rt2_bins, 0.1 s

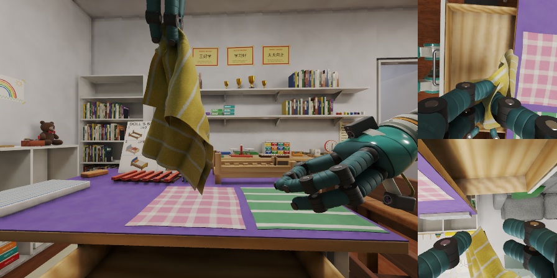R 426 -98 896, 0 91 -42, -100 0 1, 29, tips 0 -24 145, 12 23 146, -12 23 146. L 422 77 1112, -1 14 -99, 100 2 0, 0, tips 0 7 146, 12 -2 147, -12 -2 147. Base. Head 3 0. Camera 183 5 963, 100 5 0, 5 -100 0

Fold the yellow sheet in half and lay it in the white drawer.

0 128 128 128 128 128 128 195 128 128 128 128 128 128 128 128 128 128 128 128 128 128 128 255 128 128 128 128 128 128 128 128 128 128 128 128 128 128
